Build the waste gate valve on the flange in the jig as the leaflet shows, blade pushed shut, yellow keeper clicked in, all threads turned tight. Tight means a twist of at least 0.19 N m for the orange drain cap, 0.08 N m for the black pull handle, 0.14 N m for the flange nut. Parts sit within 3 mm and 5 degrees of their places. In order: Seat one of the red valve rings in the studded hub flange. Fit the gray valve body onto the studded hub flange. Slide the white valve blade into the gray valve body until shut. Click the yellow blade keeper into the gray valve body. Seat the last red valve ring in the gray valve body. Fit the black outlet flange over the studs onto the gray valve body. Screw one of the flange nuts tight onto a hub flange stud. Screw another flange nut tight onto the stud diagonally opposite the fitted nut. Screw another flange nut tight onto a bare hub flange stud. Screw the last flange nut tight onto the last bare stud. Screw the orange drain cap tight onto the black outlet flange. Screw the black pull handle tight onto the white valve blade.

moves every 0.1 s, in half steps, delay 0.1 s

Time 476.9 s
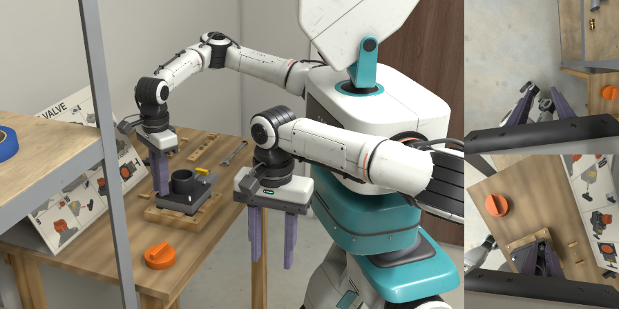C527 R453682552500600500442500581019e487612619 L516662455500600500407500537050e570591402

hold
hold
hold
hold
R500500500500508500500
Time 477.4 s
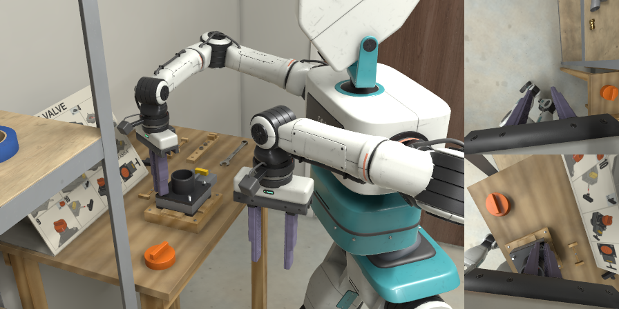C527 R453682552500600500442500581012e487612619 L516662455500600500407500537050e570591402

R500500500500548500500
R500500500500592500500
R500500500500610500500e501490498
R500500500500614500500
R500500500500614500500e502486497
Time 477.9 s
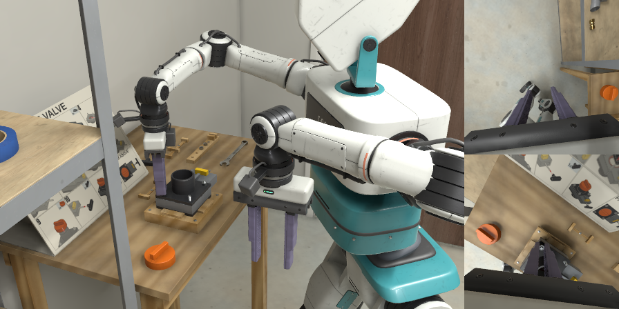C527 R453682552500600500518500598012e487611618 L516662455500600500407500537050e570591402

R500500500500614500500
R500500500500614500500
R500500500500614500500e501490498
R500500500500614500500
R500500500500614500500e502488497
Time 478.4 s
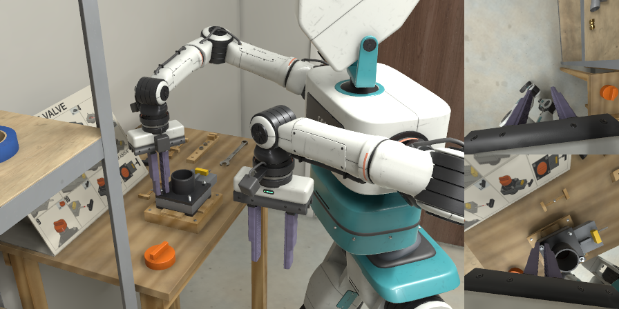C527 R453682552500600500596500530012e488608618 L516662455500600500407500537050e570591402

R500500500500614500500
R500500500500614500500e502486497
R500500500500614500500
R500500500500614500500
R500500500500614500500e504486495
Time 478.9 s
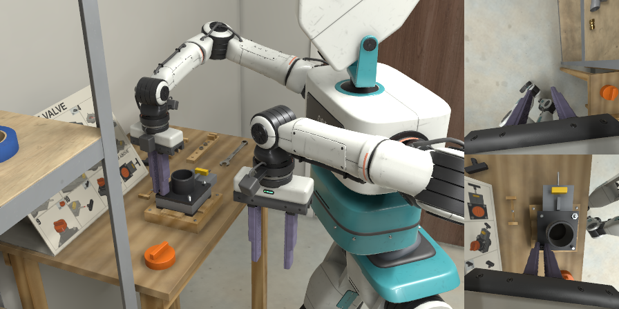C527 R453682552500600500570500429012e488605617 L516662455500600500407500537050e569591402

R500500500500614500500
R500500500500614500500e504484495
R500500500500614500500
R500500500500614500500e504484495
R500500500500614500500
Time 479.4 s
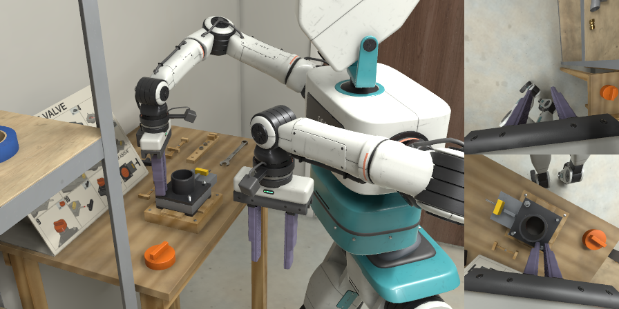C527 R453683552500600500469500405012e489600616 L516662455500600500407500537050e570591402

R500500500500614500500e505482494
R500500500500614500500
R500500500500614500500
R500500500500606500500e504482491
R500500500500564500500
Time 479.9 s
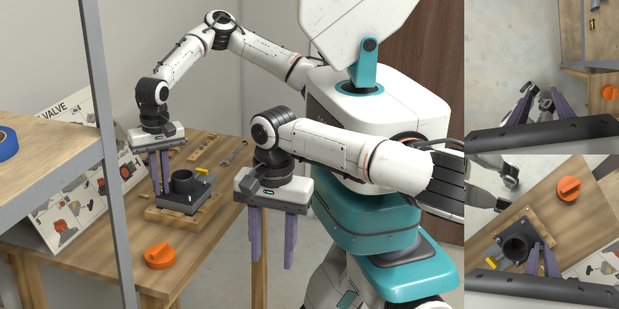C527 R453683552500600500402500481012e490596614 L516662455500600500407500537050e570591402

R500500500500522500500
hold
hold
R500500500500500500510
R500500500500500500507
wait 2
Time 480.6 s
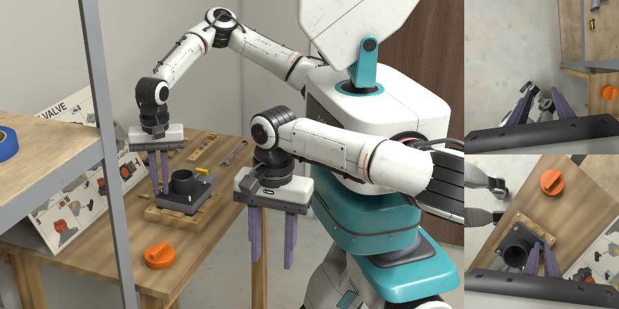C527 R453683552500600500400500491018e491595614 L516662455500600500407500537050e570591402

R500500500500492500500
R500500500500452500500
R500500500500408500500e497514508
R500500500500390500500
R500500500500386500500
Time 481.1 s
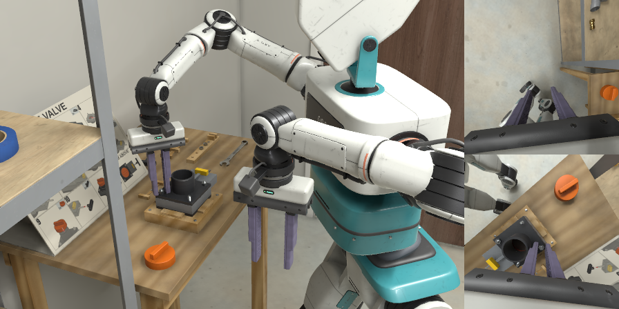C527 R453683552500600500416500447019e490598615 L516662455500600500407500537050e570591402

R500500500500386500500e496514505
R500500500500386500500
R500500500500386500500
R500502500500386500500e496512502
R500500500500386500500
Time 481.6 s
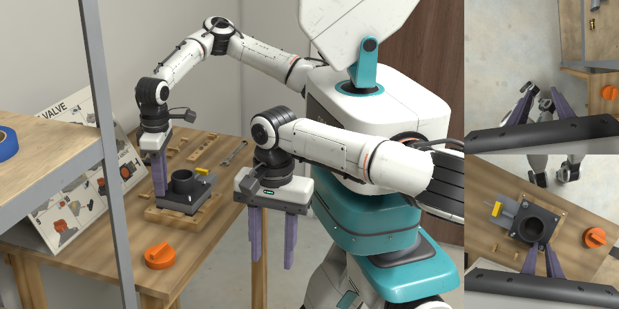C527 R453683552500600500508500400019e489603617 L516662455500600500407500537050e570591402

R501500498500386500500
R500500500500386500500e498512503
R499500502502386501500
R500500500502386501500e499508502
R500502500500386500500
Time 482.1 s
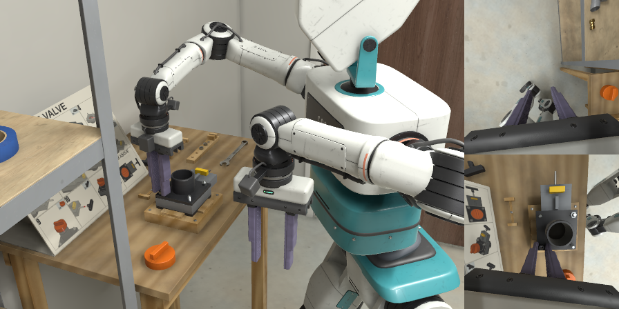C527 R453682551500600500592500462019e488606617 L516662455500600500407500537050e570591402

R500500500500386500500
R500500500500386500500e497508500
R500500500500386500500
R500500500500386500500
R500500500500386500500e499508502
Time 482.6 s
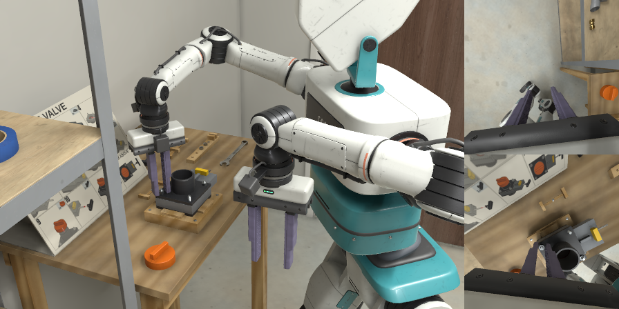C527 R453683552500600500577500564019e487610618 L516662455500600500407500537050e570591402

R500500500500386500500
R500500500500386500500e499508502
R500500500500386500500
R500500500500386500500e500504503
R500500500500394500500
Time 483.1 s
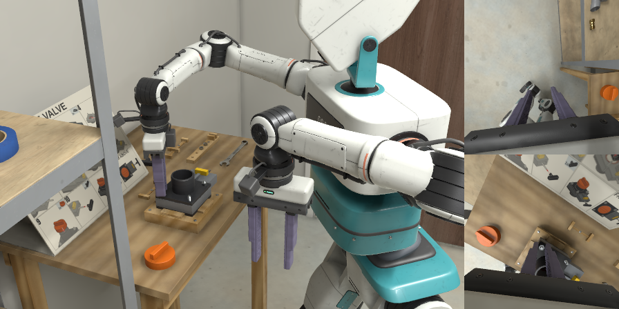C527 R453683551500600500478500598019e487612618 L516662455500600500407500537050e570591402

R500500500500434500500
R500500500500478500481
hold
R500500500
hold
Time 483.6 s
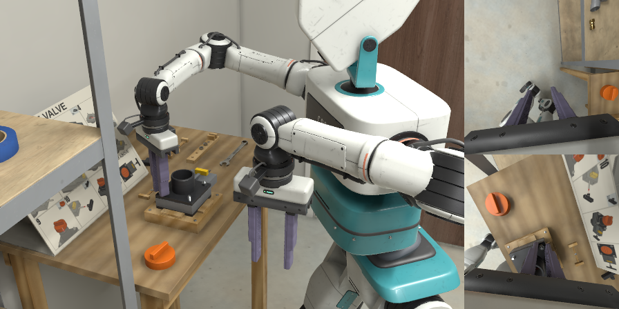C527 R453683551500600500442500581019e487612618 L516662455500600500407500537050e570591402

hold
hold
R500500500500508500500
R500500500500548500500
R500500500500592500500e501490498
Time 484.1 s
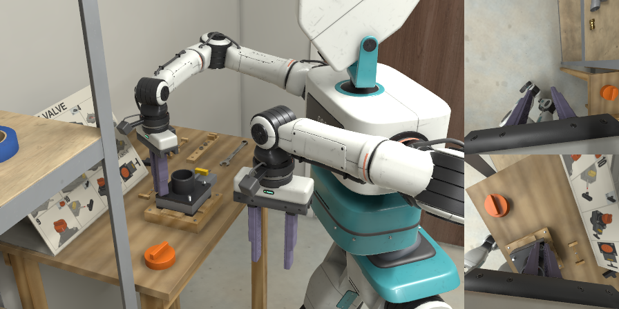C527 R453683551500600500456500590012e487612618 L516662455500600500407500537050e570591402

R500500500500610500500
R500500500500614500500
R500500500500614500500e503490500
R500500500500614500500
R500500500500614500500e503488500
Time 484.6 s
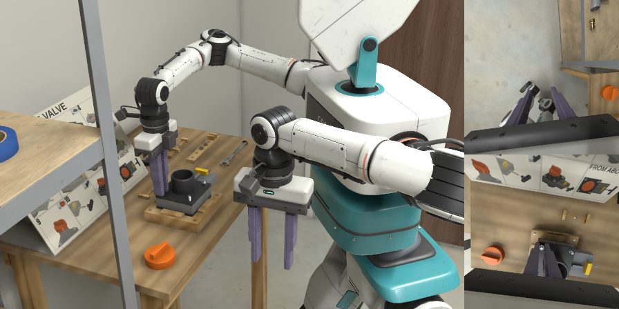C527 R453683551500600500558500582012e487610618 L516662455500600500407500537050e570591402

R500500500500614500500
R500500500500614500500e502488497
R500500500500614500500
R500500500500614500500
R500500500500614500500e502486497
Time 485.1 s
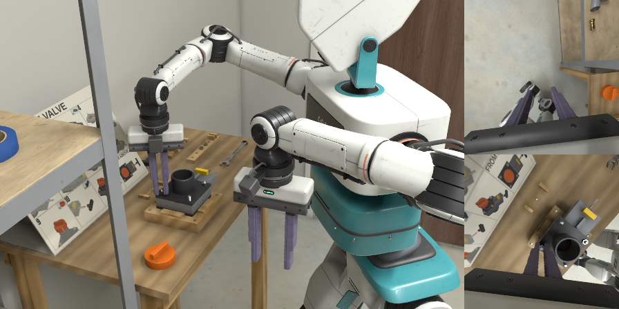C527 R453683552500600500599500486012e488607618 L516662455500600500407500537050e570591402

R500500500500614500500
R500500500500614500500
R500500500500614500500e504484495
R500500500500614500500
R500500500500614500500
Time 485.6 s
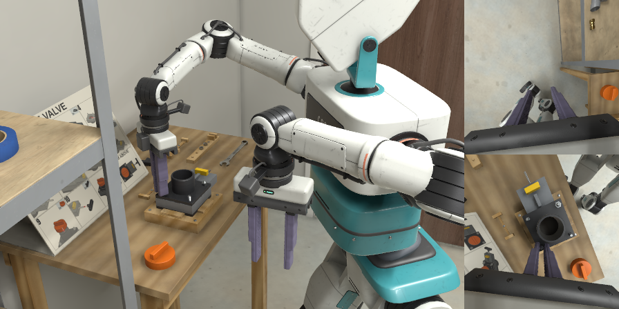C527 R453683552500600500534500406012e489603617 L516662455500600500407500537050e570591402

R500500500500614500500e502484494
R500500500500614500500
R500500500500614500500e503484492
R500500500500614500500
R500500500500614500500e504482491
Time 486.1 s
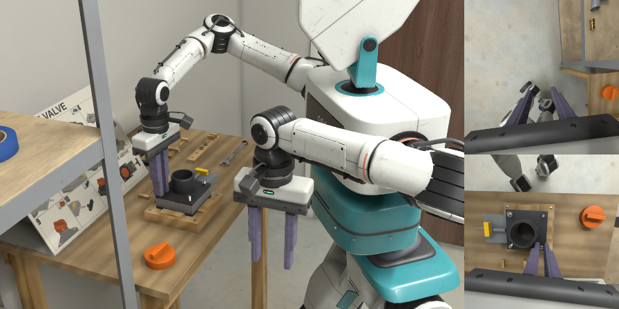C527 R453683552500600500432500427012e490599615 L516662455500600500407500537050e570591402

R500500500500614500500
R500500500500606500500
R500500500500564500500
R500500500500522500500
hold
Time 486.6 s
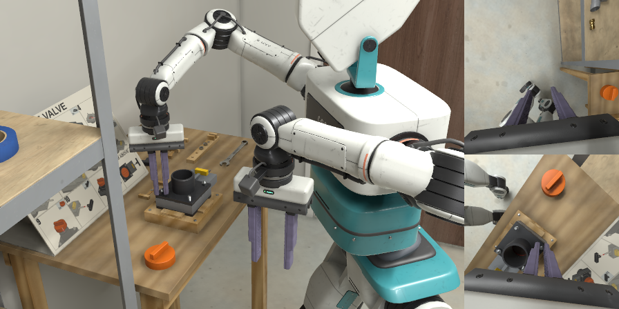C527 R453683552500600500400500490012e490597614 L516662455500600500407500537050e570591402

hold
R500500500500500500510
R500500500500500500507
hold
hold
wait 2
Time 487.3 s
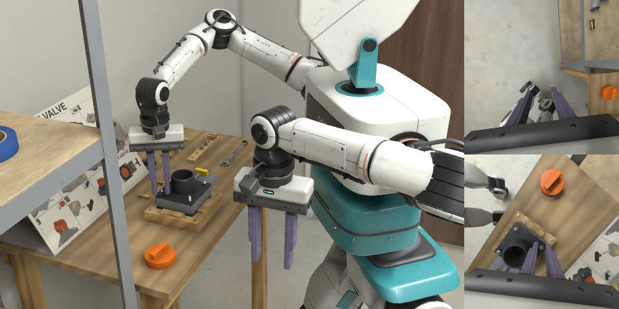C527 R453683552500600500400500491019e490597614 L516662455500600500407500537050e570591402

R500500500500492500500e501494498
R500500500500452500500e499502502
R500500500500408500500
R500502500500390500500e495518506
R500500500500386500500
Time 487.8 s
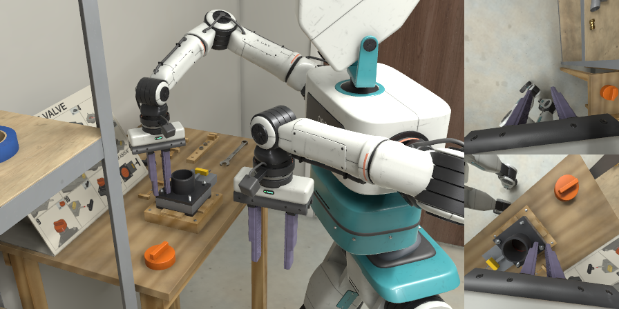C527 R453683552500600500415500447019e490599615 L516662455500600500407500537050e570591402

R500500500500386500500
R500500500500386500500e496514505
R500500500500386500500
R500500500502386501500e496512502
R500500500502386501500
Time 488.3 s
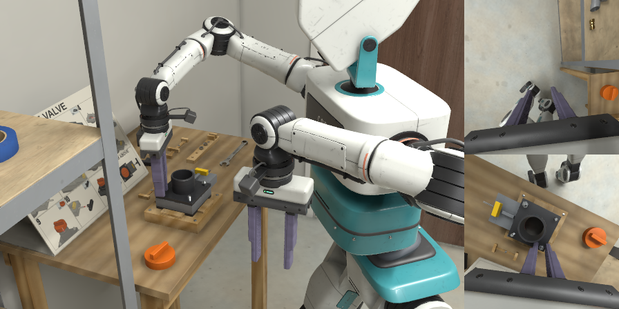C527 R453683551500600500508500400019e489603617 L516662455500600500407500537050e570591402

R500500500500386500500e496512499
R500500500500386500500
R500500500500386500500
R500500500500386500500e497508500
R499500502500386500500
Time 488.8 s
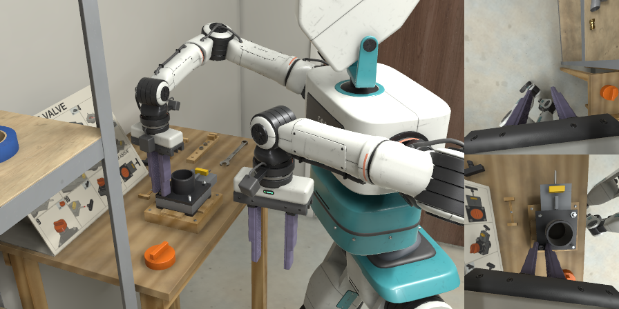C527 R453683551500600500592500462019e488607618 L516662455500600500407500537050e570591402

R500500500502386501500
R500502500502386501500e499508502
R500500500500386500500
R500498500500386500500
R500500500500386500500e499508502
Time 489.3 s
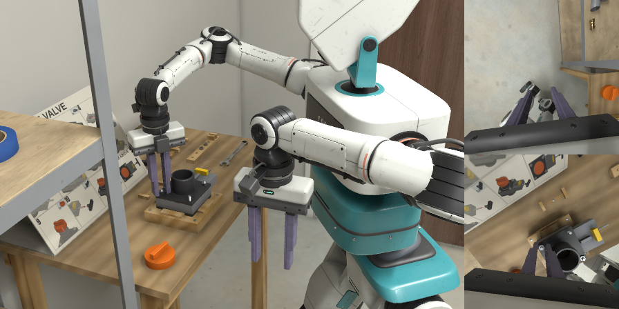C527 R453683552500600500577500564019e487610618 L516662455500600500407500537050e570591402

R500502500500386500500
R498500499500386500500
R500500500500386500500e500504503
R500500500500386500500
R500500500500394500500
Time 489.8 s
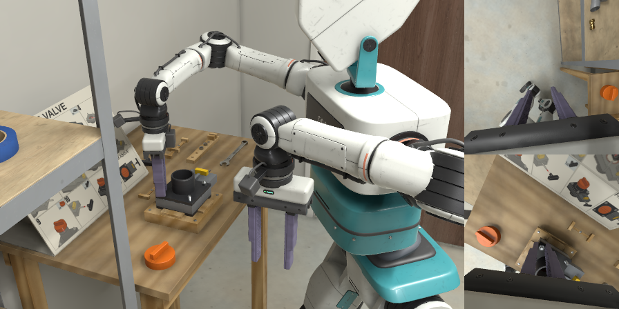C527 R453683551500600500478500598019e487612618 L516662455500600500407500537050e570591402

R500500500500434500500
R500500500500478500481
hold
hold
hold
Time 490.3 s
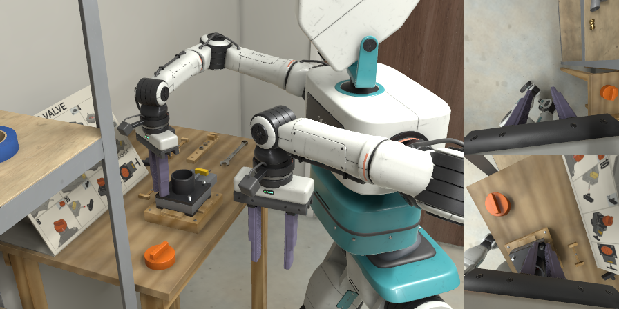C527 R453683551500600500442500581017e487613619 L516662455500600500407500537050e570591402

hold
hold
R500500500500508500500
R500500500500548500500e501490498
R500500500500590500500
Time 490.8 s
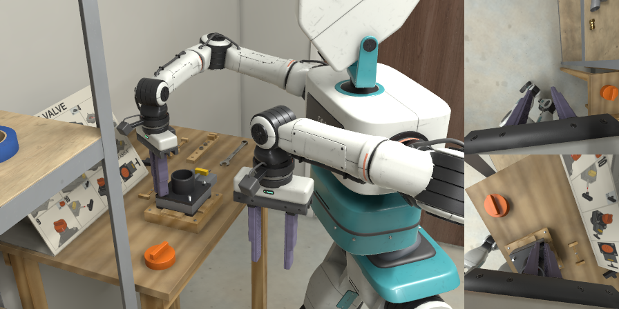C527 R453683551500600500456500590012e487612618 L516662455500600500407500537050e570591402

R500500500500610500500
R500500500500614500500e503490500
R500500500500612500500
R500500500500612500500e503488500
R500500500500614500500
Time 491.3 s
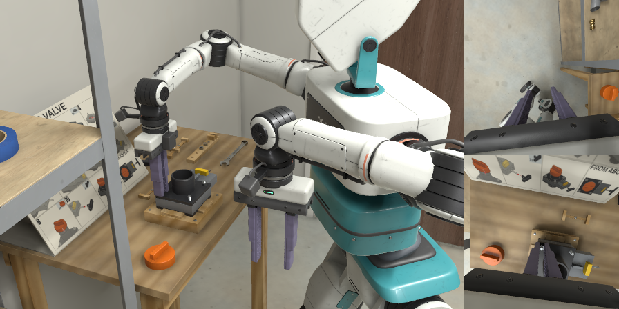C527 R453683552500600500557500582012e487610618 L516662455500600500407500537050e570591402

R500500500500614500500
R500500500500614500500e502486497
R500500500500612500500
R500500500500612500500
R500500500500614500500e502488497
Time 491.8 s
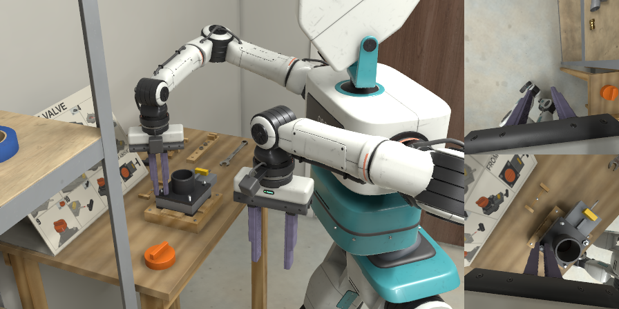C527 R453683552500600500599500488012e488607618 L516662455500600500407500537050e570591402

R500500500500614500500
R500500500500614500500
R500500500500614500500e502486494
R500500500500612500500
R500500500500612500500
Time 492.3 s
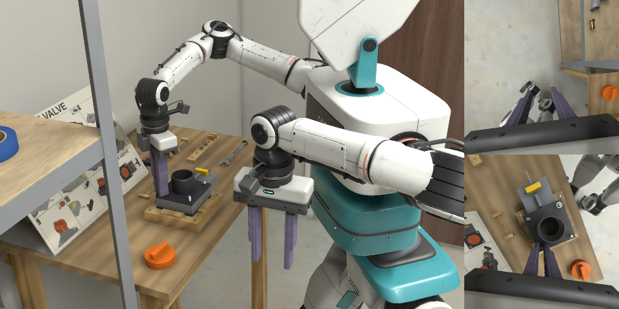C527 R453683552500600500536500407012e489604617 L516662455500600500407500537050e570591402

R500500500500614500500e502484494
R500500500500614500500
R500500500500612500500e503484492
R500500500500612500500
R500500500500614500500e505482494
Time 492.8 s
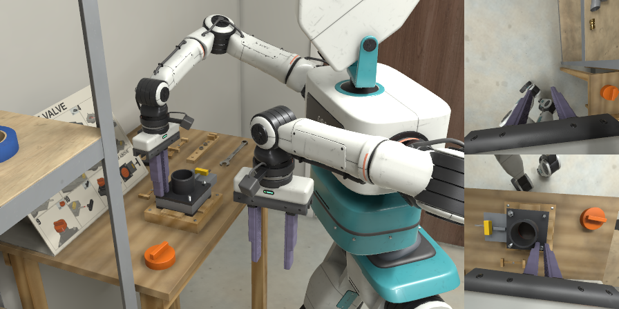C527 R453683552500600500435500424012e490600615 L516662455500600500407500537050e570591402

R500500500500614500500
R500500500500606500500
R500500500500566500500
hold
hold
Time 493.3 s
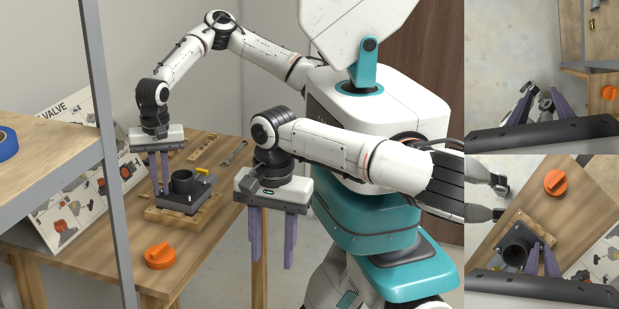C527 R453683552500600500401500486012e490597614 L516662455500600500407500537050e570591402

R501500498500502500500
hold
R501500498500504500500
R501500498500508500500e502492497
R501500498500512500500
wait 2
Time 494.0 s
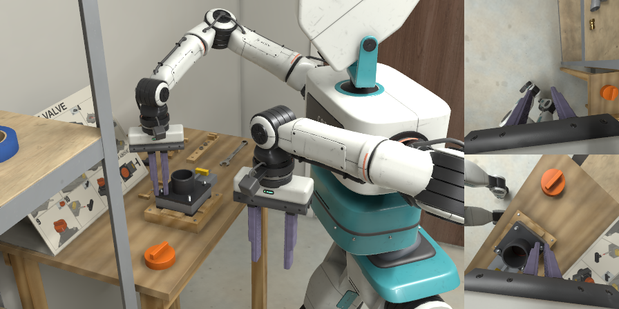C527 R453683552500600500400500491012e490596614 L516662455500600500407500537050e570591402

R501500498500502500510
R501500498500502500507
hold
hold
hold
R499500502
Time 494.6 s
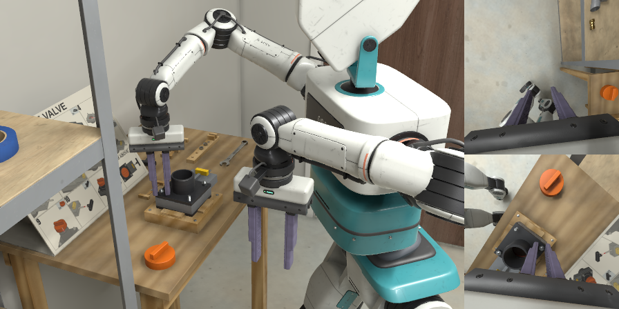C527 R453683551500600500400500492019e490596614 L516662455500600500407500537050e570591402

hold
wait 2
R500482500
R500462500
R501444508500494500500
R506438525500482500500
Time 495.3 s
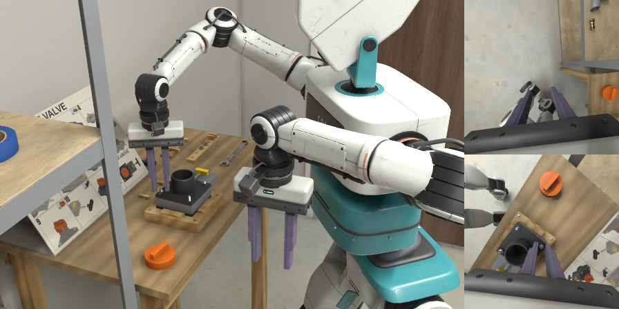C527 R453677552500600500400500492019e492594615 L516662455500600500407500537050e570591402

R513446560500458500500
R521464593500436500503e545508581
R526480612501426498500e553522592
R527490618501422498500e558538593
R526500619501420498500e561552588
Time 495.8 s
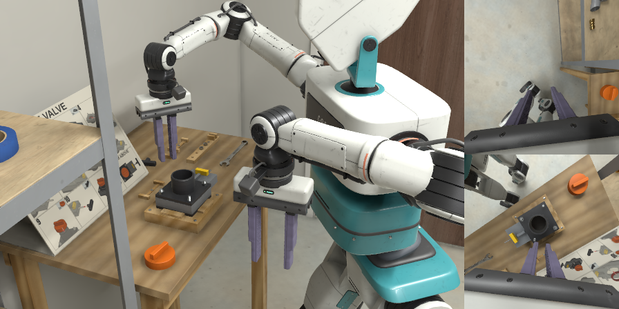C527 R458666574499600500418499443022e505598637 L516662455500600501407500537050e570591402

R526506622503420500500e566556579
R528512620503422500500e567562570
R526518619503422500500e567568560
R526524619503420500500
R527530618503420500500
